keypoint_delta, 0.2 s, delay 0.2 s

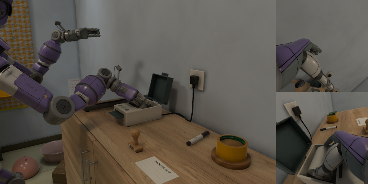R 23 316 1017, 65 66 38, 51 0 -86, 51, tips 15 1 125, 15 90 126, 6 45 63, -10 44 56. L -274 -5 1270, 61 8 -79, -79 20 -59, 96, tips 15 12 123, 21 -106 124, 4 -106 125, -13 -107 122. Camera 1200, 0 26 97, 100 1 0

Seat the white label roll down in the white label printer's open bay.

R500500500498500504503500496t500499500i499502500m500500500r500500500 L500500500
